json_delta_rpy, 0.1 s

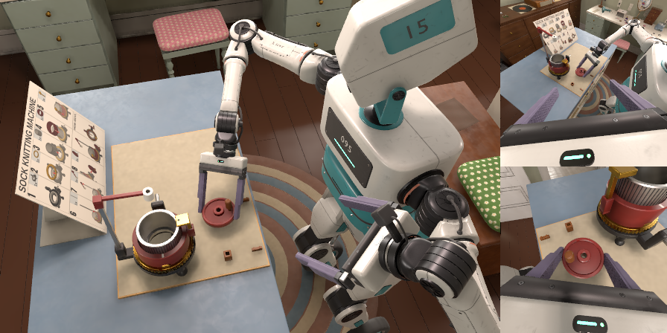R 454 -114 58, 36 58 -73, 78 -61 -10, 98. L 338 228 430, 22 -74 -64, -86 -45 22, 128. Base. Camera 612 559 1161, -22 -57 -79, -93 38 -2

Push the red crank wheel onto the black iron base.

{"right": {"position": {"x": -0.6, "y": -10.0, "z": 8.4}, "rotation": {"roll": 2.9, "pitch": 1.8, "yaw": -2.0}, "grip": 0.69}}
